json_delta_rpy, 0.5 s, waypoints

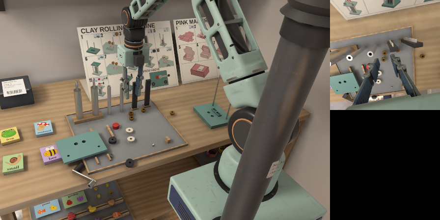R 582 53 116, 0 0 -100, 8 -100 0, 36. Base. Camera -280 430 698, 70 -43 -57, -47 -88 9

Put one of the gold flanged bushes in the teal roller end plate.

{"arm": {"position": {"x": -0.9, "y": 2.2, "z": -81.2}}, "base": {"forward": -0.2, "left": -0.1, "turn_left": 0.0}}
